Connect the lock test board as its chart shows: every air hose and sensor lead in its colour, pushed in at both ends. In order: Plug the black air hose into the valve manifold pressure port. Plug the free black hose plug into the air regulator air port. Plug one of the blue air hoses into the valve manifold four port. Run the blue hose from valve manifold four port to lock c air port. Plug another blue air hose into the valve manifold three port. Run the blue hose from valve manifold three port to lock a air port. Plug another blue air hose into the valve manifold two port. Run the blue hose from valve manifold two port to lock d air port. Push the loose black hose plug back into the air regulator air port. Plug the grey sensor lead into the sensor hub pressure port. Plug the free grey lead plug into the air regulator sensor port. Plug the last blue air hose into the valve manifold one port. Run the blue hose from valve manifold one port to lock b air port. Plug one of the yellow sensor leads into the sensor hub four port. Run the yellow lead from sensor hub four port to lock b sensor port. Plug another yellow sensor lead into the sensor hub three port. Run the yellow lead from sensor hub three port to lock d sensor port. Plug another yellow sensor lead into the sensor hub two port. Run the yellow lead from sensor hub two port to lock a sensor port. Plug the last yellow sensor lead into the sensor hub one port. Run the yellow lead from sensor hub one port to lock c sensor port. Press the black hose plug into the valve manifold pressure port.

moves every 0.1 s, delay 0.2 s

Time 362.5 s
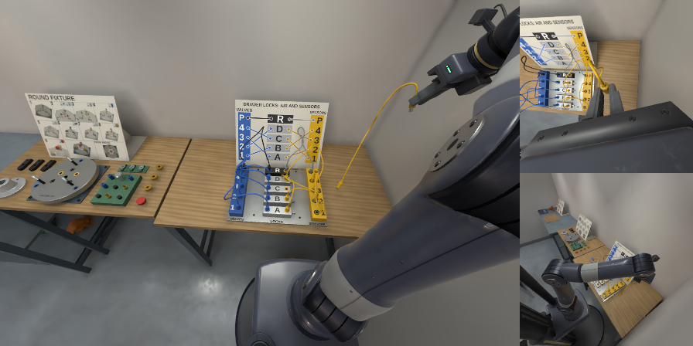C550 R602558361490588547598500522013e552526272

R497482476507513501500
R497488472507510501500
R499497468506507500500
R501510466505503500500
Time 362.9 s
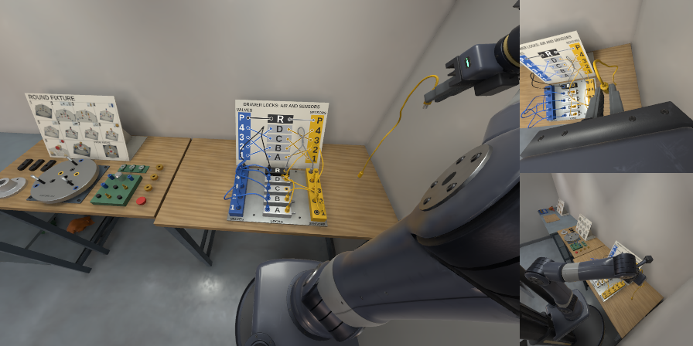C550 R600551350498582557600500503013e541525261

R502523467504499500500
R501535478503498500500
R500543492503498500500
R499546508502498500500
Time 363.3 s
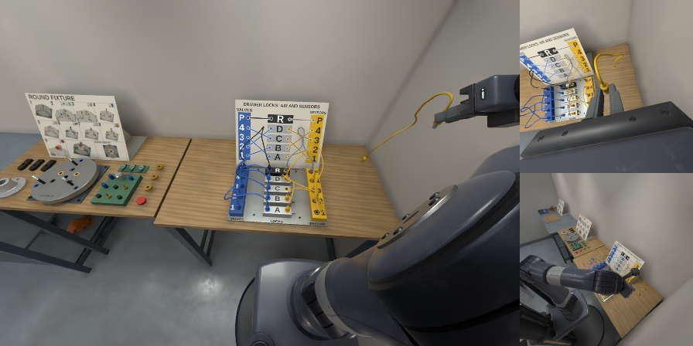C550 R601560337499578563600500502013e531526255

R499546520501498500500
R499545529501498500500
R498544532502498500500
R496545530502496500500
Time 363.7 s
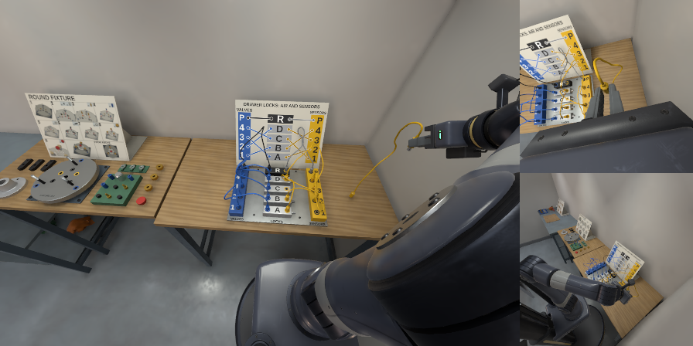C550 R601581345497576565600501505013e535525256

R493545526502494500500
R490547521503492500500
R487548514503491500500
R484544502502489500500
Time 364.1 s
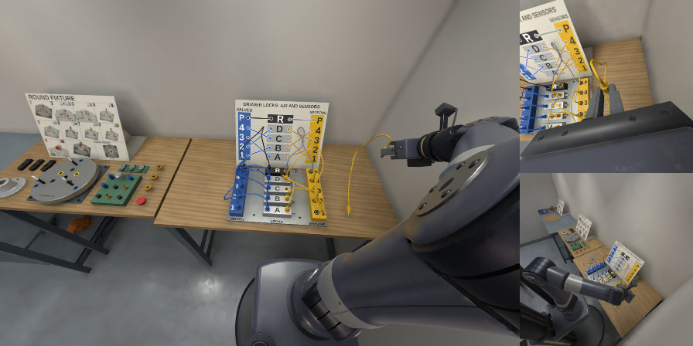C550 R597601356491574567599500513013e545525264

R481541491502487501500
R479537478502487501500
R476534469502487501500
R474532464501486501500
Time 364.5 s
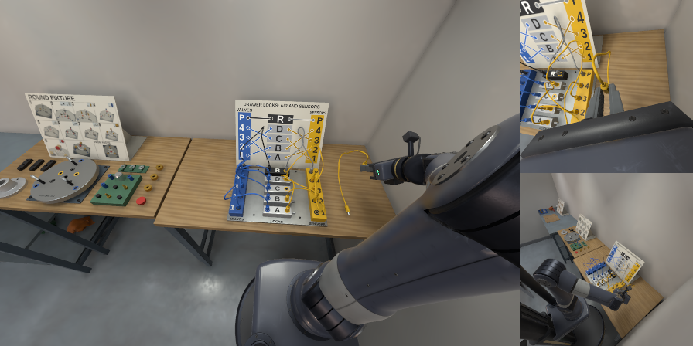C550 R590620353479571567595500530013e552525269

R472532463501485501500
R469530464501486501500
R467528467502487501500
R463526474502488501500
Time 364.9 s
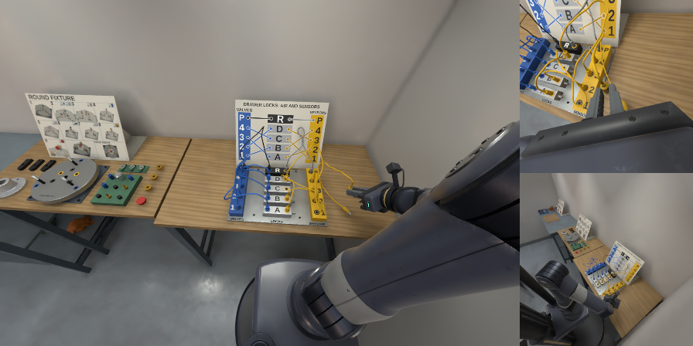C550 R578633337464569563587500549013e556526271

R462523482501490501500
R464518493500493501500
R470513502500496501500
R481507507500498500500
